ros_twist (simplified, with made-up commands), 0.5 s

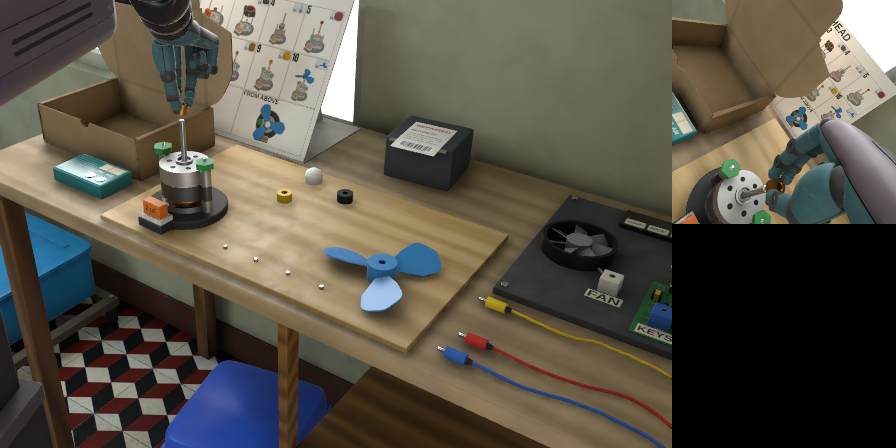R 473 -5 190, 2 0 -100, 100 7 2, 9, tips 16 30 124, 24 52 125, 6 56 126, -10 43 57, -22 41 51. Base. Camera -455 -411 583, 84 16 -51, 20 -98 3

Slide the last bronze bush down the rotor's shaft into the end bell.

twist: {linear: {x: 0.000, y: -0.001, z: -0.005}, angular: {x: 0.00, y: 0.00, z: 0.00}}
gripper: {position: 0.000}
thumb: {thumb_x: -0.002, thumb_y: 0.001, thumb_z: 0.000}
index: {index_x: 0.000, index_y: 0.000, index_z: 0.000}
middle: {middle_x: 0.000, middle_y: 0.000, middle_z: 0.000}
ring: {ring_x: 0.000, ring_y: 0.000, ring_z: 0.000}
little: {little_x: 0.000, little_y: 0.000, little_z: 0.000}
cmd_vel: {linear: {x: 0.000, y: 0.000}, angular: {z: 0.000}}
